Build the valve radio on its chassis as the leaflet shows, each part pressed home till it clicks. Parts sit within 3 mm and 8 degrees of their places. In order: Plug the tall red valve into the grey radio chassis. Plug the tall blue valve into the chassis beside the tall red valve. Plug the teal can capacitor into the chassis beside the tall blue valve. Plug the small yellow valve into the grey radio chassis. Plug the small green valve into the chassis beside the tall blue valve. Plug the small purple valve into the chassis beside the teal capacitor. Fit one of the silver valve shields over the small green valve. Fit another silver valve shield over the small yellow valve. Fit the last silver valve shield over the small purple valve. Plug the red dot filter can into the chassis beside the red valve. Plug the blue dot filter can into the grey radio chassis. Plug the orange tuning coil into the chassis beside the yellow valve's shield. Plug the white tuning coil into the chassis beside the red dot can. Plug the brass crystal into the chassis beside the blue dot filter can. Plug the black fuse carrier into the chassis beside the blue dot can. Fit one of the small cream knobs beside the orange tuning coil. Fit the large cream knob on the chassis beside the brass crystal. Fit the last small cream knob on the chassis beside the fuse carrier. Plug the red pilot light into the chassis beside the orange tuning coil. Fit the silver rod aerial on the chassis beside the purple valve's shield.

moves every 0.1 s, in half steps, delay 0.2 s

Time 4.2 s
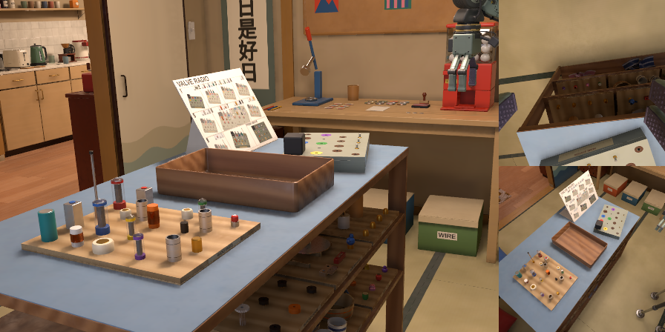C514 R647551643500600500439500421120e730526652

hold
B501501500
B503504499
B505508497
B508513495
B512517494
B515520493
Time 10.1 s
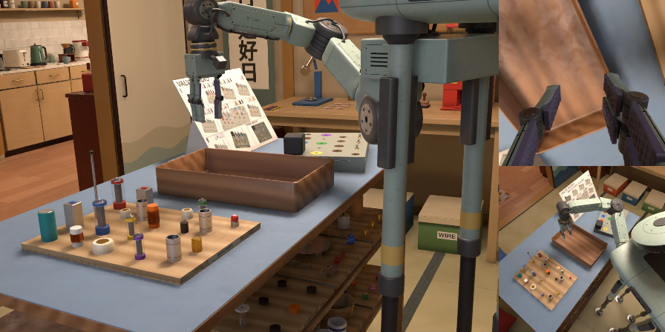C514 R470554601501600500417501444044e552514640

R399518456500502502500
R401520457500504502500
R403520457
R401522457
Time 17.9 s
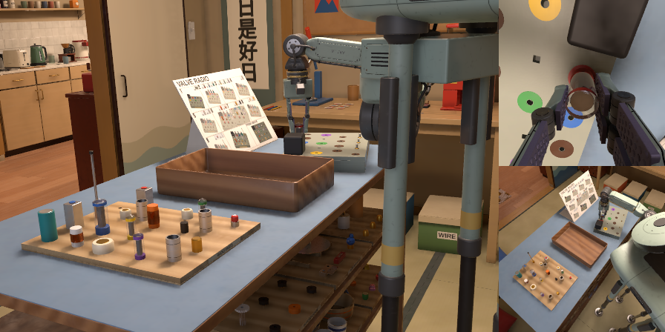C514 R536581681500600500400500499027e615535642

R498506500
R500500500
R500498498
hold
hold
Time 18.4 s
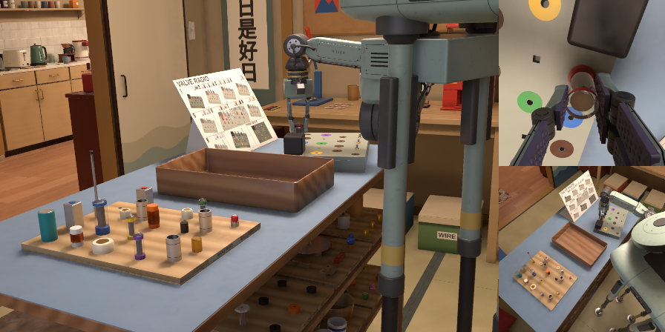C514 R536581681500600500400500499027e616535642

R500498500500500500515
hold
hold
R500500500
hold
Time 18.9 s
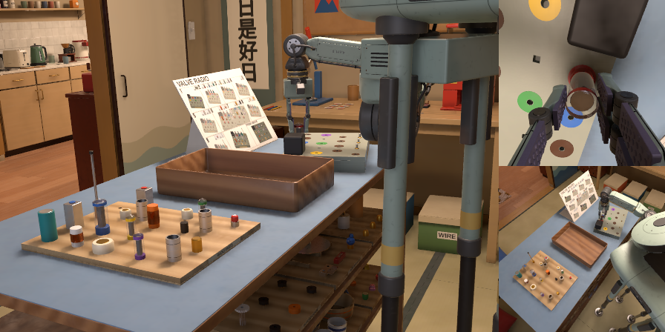C514 R536580681500600500400500499034e616535642

hold
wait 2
R500470500
R497442496
R483442478
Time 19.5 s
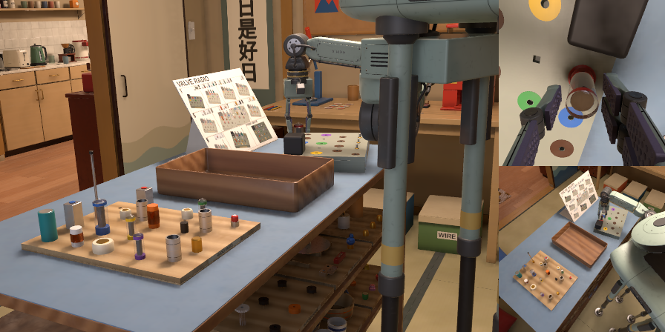C514 R536580681500600500400500499042e616535642

R467460459500500500503
R448474439
R438482423
R433488414
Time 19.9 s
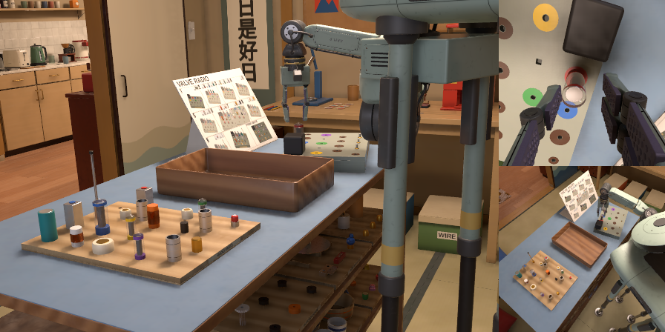C514 R532570677500600500400500499043e613529642

R429492412
R429496412
R429496412
R429498412
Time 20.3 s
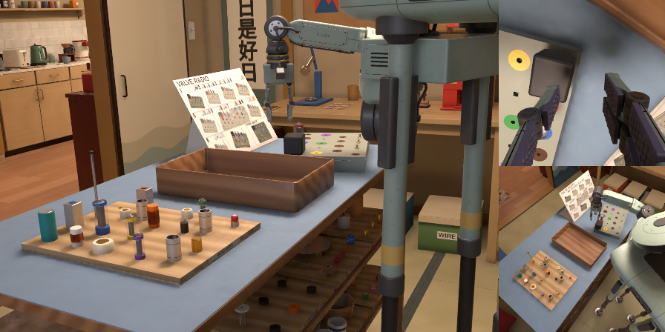C514 R518567659500600501400500499045e605525643

R429498412e435476505
R429500414e431476503
R429500414e425476500
R429500412e416498507
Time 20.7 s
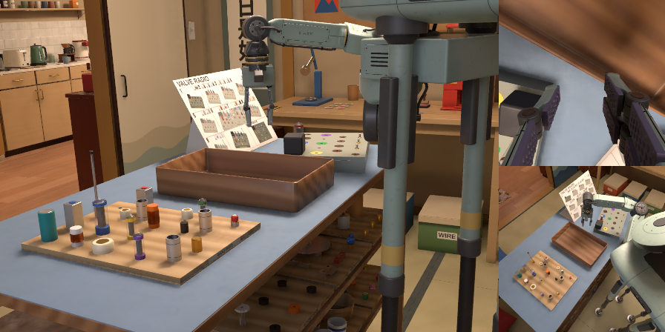C514 R503566641500600501400500499045e592520645

R429500412e410514510
R429502412
R429502414
R429502412e403506487
